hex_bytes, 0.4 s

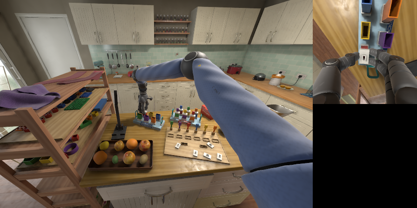R -112 539 813, 0 100 1, -40 1 -92, 21, tips 0 -25 176, 15 19 178, -15 20 178. Base. Head -5 30. Camera 640, 0 50 87, 100 0 0

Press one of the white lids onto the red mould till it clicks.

8007FB80E800800800F518008177F48008027F88007EF800800800800800800
